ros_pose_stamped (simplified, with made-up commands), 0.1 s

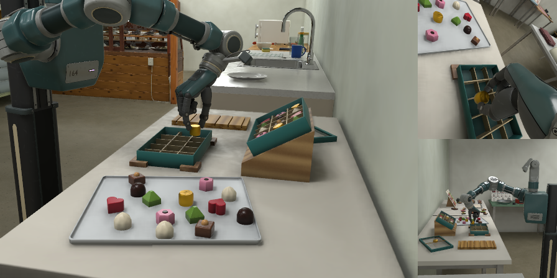R 515 -30 86, 1 -1 -100, -43 -90 0, 12, tips 15 27 125, 15 66 126, 6 43 69, -10 41 61, -21 40 55. Base. Camera 992 -927 352, -42 86 -29, 90 44 3
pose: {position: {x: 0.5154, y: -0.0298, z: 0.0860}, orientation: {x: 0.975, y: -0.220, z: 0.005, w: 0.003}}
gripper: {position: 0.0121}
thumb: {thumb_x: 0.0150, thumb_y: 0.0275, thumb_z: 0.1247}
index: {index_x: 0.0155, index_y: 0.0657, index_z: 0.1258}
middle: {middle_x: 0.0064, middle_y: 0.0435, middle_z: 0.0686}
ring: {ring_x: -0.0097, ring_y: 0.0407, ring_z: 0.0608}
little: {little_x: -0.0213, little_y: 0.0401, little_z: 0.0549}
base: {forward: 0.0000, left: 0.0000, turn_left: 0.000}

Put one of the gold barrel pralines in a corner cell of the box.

pose: {position: {x: 0.4976, y: 0.0240, z: 0.0806}, orientation: {x: 0.970, y: -0.241, z: 0.004, w: 0.003}}
gripper: {position: 0.0000}
thumb: {thumb_x: 0.0153, thumb_y: 0.0328, thumb_z: 0.1238}
index: {index_x: 0.0161, index_y: 0.0605, index_z: 0.1247}
middle: {middle_x: 0.0063, middle_y: 0.0434, middle_z: 0.0692}
ring: {ring_x: -0.0098, ring_y: 0.0409, ring_z: 0.0606}
little: {little_x: -0.0210, little_y: 0.0401, little_z: 0.0548}
